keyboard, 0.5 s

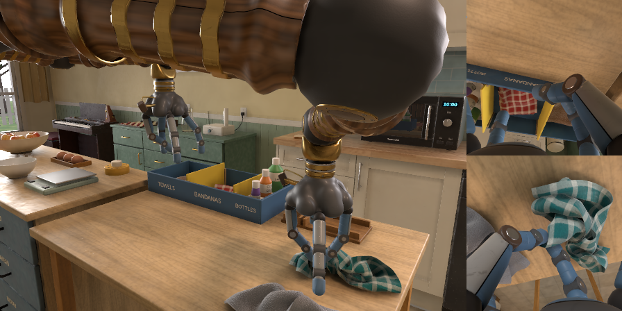R 176 373 660, 0 100 0, 98 0 -20, 0, tips 0 -5 176, 146 0 158, 0 14 178, -146 0 158. L -199 218 996, 0 100 0, -92 0 -39, 75, tips 0 -10 164, 125 0 171, 0 -105 179, -52 0 179. Base. Camera 437, 0 23 97, 100 0 0

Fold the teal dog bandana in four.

R> d5 r29 s12 q4
